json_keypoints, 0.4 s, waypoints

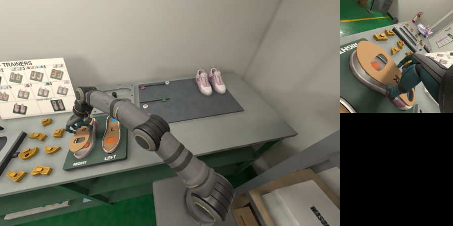R 426 478 889, -6 -1 -100, 0 100 -1, 36, tips 12 6 96, 12 72 96, 5 37 54. Base. Head -12 48. Camera 17 143 1390, 65 -14 -74, -21 -98 0
{"arm": {"points": [433.4, 479.7, 1008.3, 426.2, 450.7, 888.8, 426.1, 506.2, 888.2], "thumb": [12.3, 6.5, 96.3], "index": [12.5, 72.0, 96.2], "middle": [5.2, 37.1, 53.6]}, "base": [0.0, 0.0, 0.000], "head": [-0.209, 0.839]}

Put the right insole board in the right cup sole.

{"arm": {"points": [431.5, 480.3, 990.5, 426.6, 457.8, 870.9, 426.3, 498.6, 870.2], "thumb": [13.0, 15.2, 95.7], "index": [13.5, 63.2, 95.1], "middle": [5.2, 38.1, 52.6]}}
